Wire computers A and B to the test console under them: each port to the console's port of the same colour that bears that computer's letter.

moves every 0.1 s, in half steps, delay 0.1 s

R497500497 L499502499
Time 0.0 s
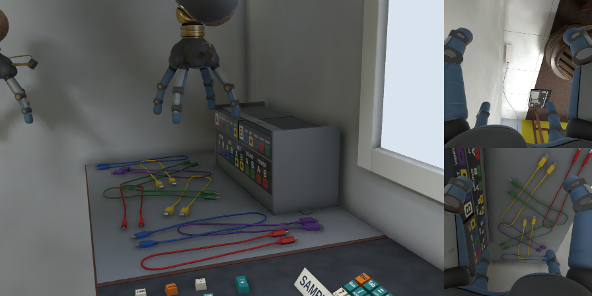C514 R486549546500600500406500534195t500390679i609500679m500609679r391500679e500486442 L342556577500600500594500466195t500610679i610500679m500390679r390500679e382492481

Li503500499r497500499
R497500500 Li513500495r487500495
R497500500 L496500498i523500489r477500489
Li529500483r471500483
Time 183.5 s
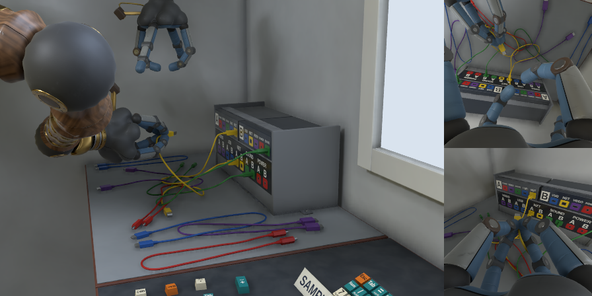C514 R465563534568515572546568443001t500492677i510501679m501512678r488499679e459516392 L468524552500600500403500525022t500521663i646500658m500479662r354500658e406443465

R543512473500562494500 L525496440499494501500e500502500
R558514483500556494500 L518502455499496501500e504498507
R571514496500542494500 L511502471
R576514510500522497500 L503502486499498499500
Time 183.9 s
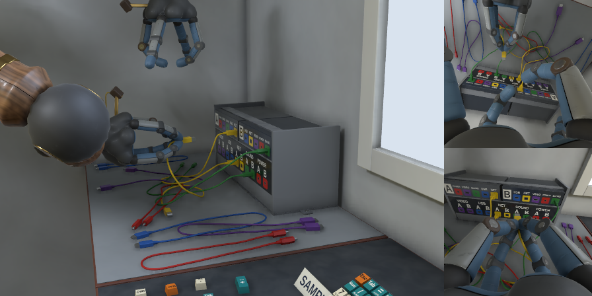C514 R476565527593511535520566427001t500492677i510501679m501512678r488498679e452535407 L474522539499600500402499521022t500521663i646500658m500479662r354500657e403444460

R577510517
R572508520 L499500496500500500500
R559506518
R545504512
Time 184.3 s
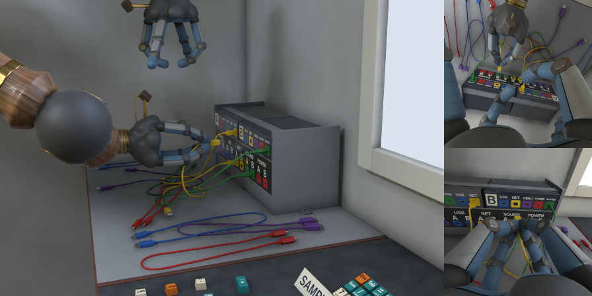C514 R493568530596510526514565425001t500492677i510501679m501512678r488498679e452535412 L474522538500600500402500520022t500521663i646500658m500479662r354500657e402444459

R528502506
R513502502t500506496i487499492m499488493r514502492
Rt500505497i488499493m499490494r513502493
Rr512502493
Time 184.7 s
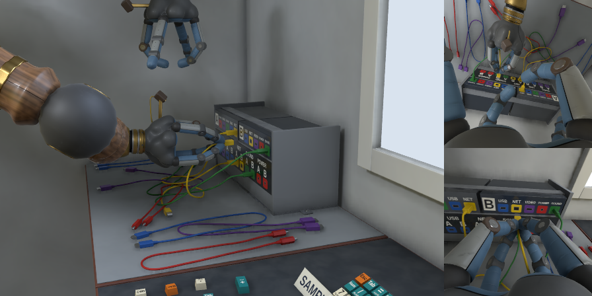C514 R500568532596510526514565425001t500492677i510501679m501512678r488498679e453534413 L474522538500600500402500520022t500521663i646500658m500479662r354500657e402444459

hold
R507500499
R521500505500498503500
R530500508500496503500
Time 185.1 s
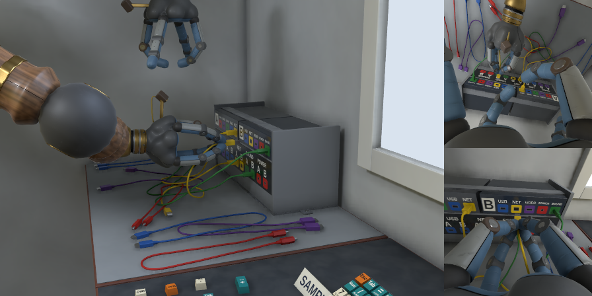C514 R501568533596510527514565426001t500491677i510501679m501512678r488498679e453534413 L474522538500600500402500520022t500521663i646500658m500479662r354500657e402444459

R531500506499496501500
R525500503499498501500
R516500502
R508500500
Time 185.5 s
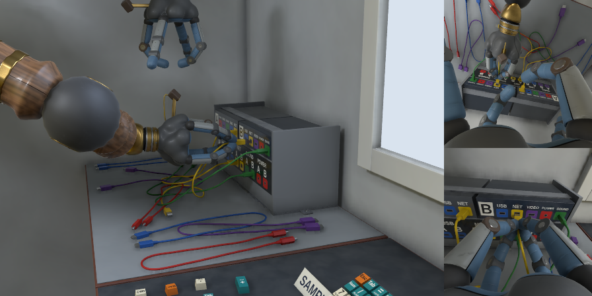C514 R508569535595512528514565425001t500491677i510501679m501512678r488498679e455532413 L474522538500600500402500520022t500521663i646500658m500479662r354500657e402444459

R508498500
R508498500
R508500500
R511500500t500506497m499489494r513501493
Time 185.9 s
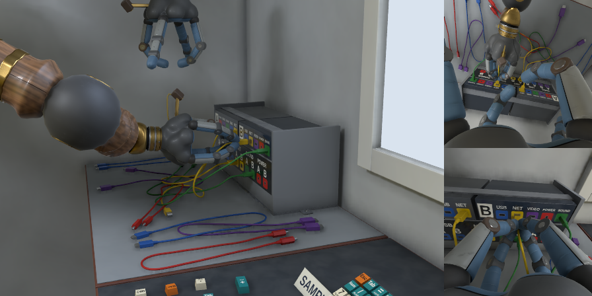C514 R509568535595512528514565425001t500491677i510500679m501512678r488499679e455531414 L474522538500600500402500520022t500521663i646500658m500479662r354500657e402444459

Rt500507496i486500491m499487492r515501491
Rt500508495i484500490m499486491r516501490
hold
hold
R510500499t500513492i477499485m499478486r524501485
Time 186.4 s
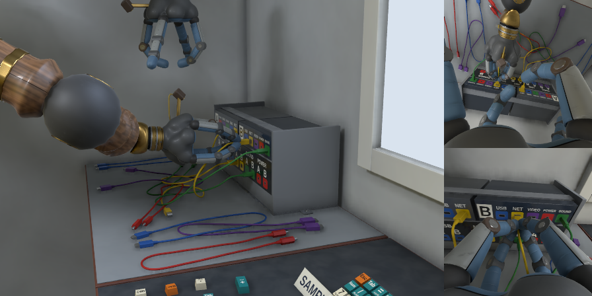C514 R510568535595512528514565425001t500492677i510501679m501512678r488499679e455531414 L474522538500600500402500520022t500521663i646500658m500479662r354500657e402444460

R517500500t500517489i472499480m499473481r529501480
R523500503i471499480m499472481r530501480
R528500503i471499479r530501479
R534500504
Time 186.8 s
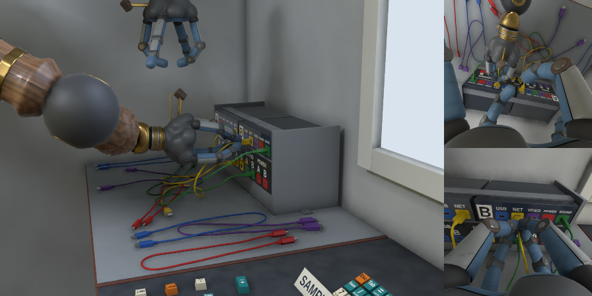C514 R511568536595512528514565425000t500492677i509501679m501512678r488499679e455531414 L474521538500600500402500520022t500521663i646500658m500479662r354500657e402444460

R532500502
R532500502
hold
hold
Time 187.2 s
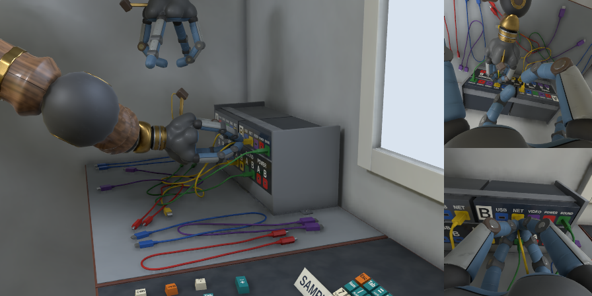C514 R511568536595513528514565425000t500493677i509501679m501512679r488499679e455530415 L474521538500600500402500520022t500521663i646500658m500479662r354500657e402444460

R531500501
hold
hold
hold
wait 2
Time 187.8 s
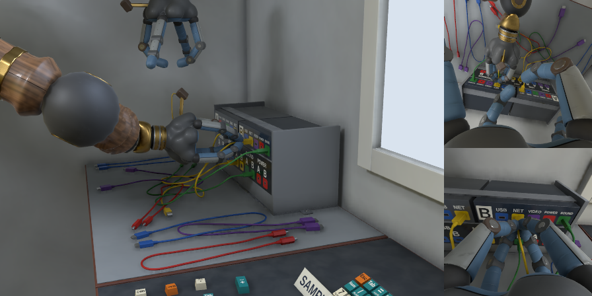C514 R511568536595513528514565425000t500493677i509501678m501512679r488499679e455530415 L474522538500600500402500520022t500521663i646500658m500479662r354500657e403444460

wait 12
R524500499
R516500496
R509500495
R503500492t500516489i472499480
R500500492t500509493i481499486m499481487r521501486
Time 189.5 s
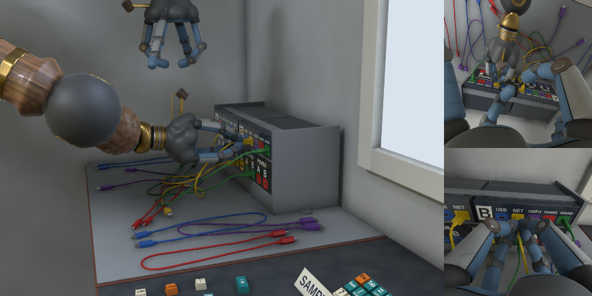C514 R511568536595512528514565425000t500492677i509501679m501512679r488499679e455531414 L475522538500600500402500520022t500521663i646500658m500479662r354500657e403444460

Rt500496498i499500495m499497495r504501494
R499498493t500487501i511500500m499509500r491502499
R496498493t500486502i514500501m499511501r489502500
Rt500489503m499512503r490502502
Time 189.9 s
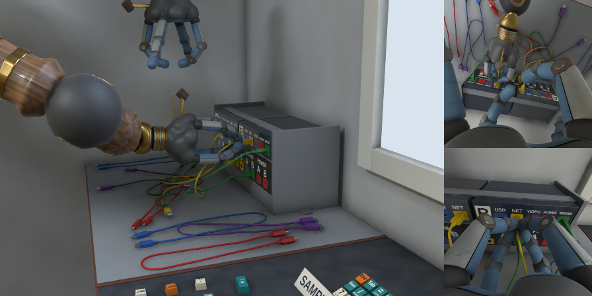C514 R512568536595512528514565425012t500484677i514500677m500515677r484499677e455530414 L475522538500600500402500520022t500521663i646500658m500479662r354500657e402444460

R492500494t500496501i506500501m500506501r495501501
R480502491i501500501m500501501r499500501
R466502488t500501500
R452500482m500499500r501500500
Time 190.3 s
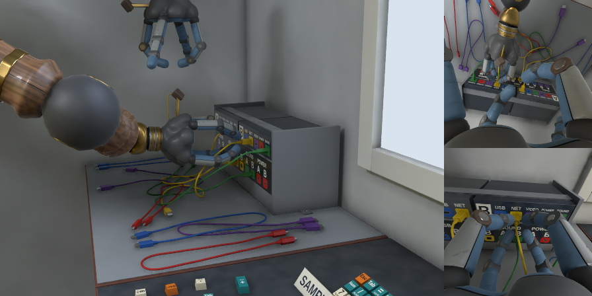C514 R508568534595512528514565425027t500477679i523500679m500523679r477500679e455531413 L474522538500600500402500520022t500521663i646500658m500479662r354500657e402444459

R437496477
R419494470
R407490461500498500500t500497500i503500500m500503500r498500500
R409486437503496500500t500492500i508500500m500509500r492500500
